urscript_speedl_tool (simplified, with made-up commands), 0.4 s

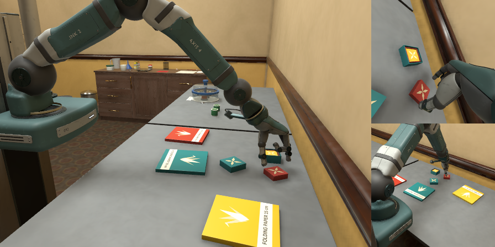R 267 343 705, 11 96 -25, 95 -3 30, 45, tips 15 6 125, 15 88 126, 6 43 74. Camera 1175, 0 31 95, 100 0 0

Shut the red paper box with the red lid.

speedl(in_tool([-0.003, -0.007, 0.021, 0.00, -0.04, -0.06]), a=5)
rq_move(136)
set_thumb([0.000, 0.000, 0.000])
set_index([0.000, 0.000, 0.000])
set_middle([0.000, 0.000, 0.000])
